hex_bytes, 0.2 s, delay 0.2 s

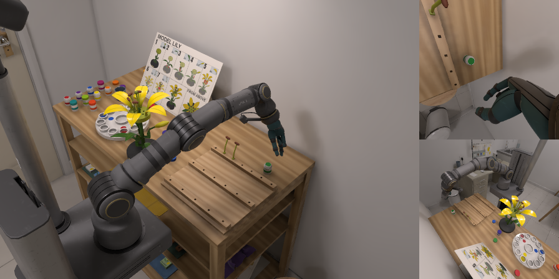R 239 864 970, 16 64 -75, 59 55 59, 5, tips 18 25 104, 18 57 105, 5 28 64. Base. Camera 1022, 0 64 77, 100 0 0

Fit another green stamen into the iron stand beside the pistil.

8087FF7F7800800800F09800800800800800800800800800800A6E800
